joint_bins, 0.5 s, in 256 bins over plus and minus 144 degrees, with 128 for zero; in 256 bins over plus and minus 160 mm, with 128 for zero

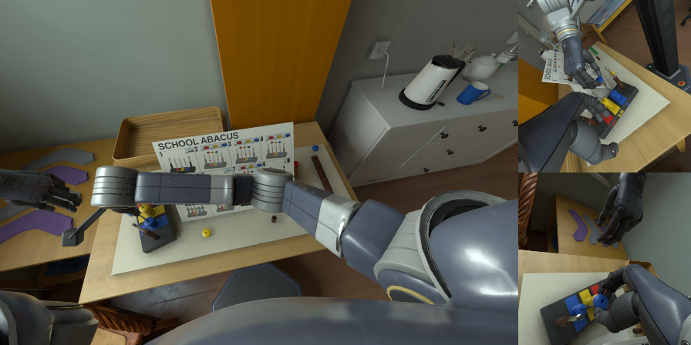R joints -34 58 -54 69 25 -75 34, 366 301 182, 0 0 -100, 63 78 0, 22, tips 16 29 124, 24 65 125, 6 65 125, -10 43 56, -22 42 51. L joints 75 77 -77 57 107 -108 -109, 399 472 206, 0 0 -100, 11 99 0, 46, tips 15 -16 124, 24 -77 125, 6 -77 125, -10 -40 66, -22 -39 60. Torso joints 621. Base. Head -11 57. Camera 102 -10 688, 53 -11 -84, -20 -98 0

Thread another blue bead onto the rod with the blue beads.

128 123 127 124 125 135 128 19 128 128 128 128 128 128 128 128 128 128 128 128 128 128 128 128 128 128 128 128 128 128 120 128 128 128 128 128 128 128 128 128 128 128 128 128 128 128 128 128 128 128 128 128
